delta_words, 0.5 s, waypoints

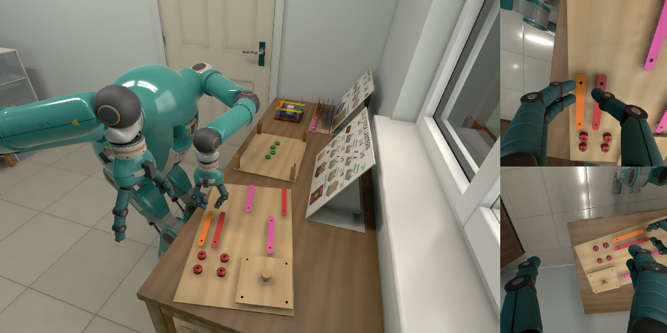R -215 415 426, 0 100 0, 38 0 93, 126, tips 0 -75 146, 12 74 147, -12 74 147. L -111 599 647, 0 100 1, 99 0 -11, 22, tips 0 20 146, 12 -19 147, -12 -19 146. Base. Camera 666, 2 57 82, 100 -3 0

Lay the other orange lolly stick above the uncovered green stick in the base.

R right 0 tipaway 0 L left 6 down 6 near 10 tipnear 1 close 1t500500500i500500500m500500500
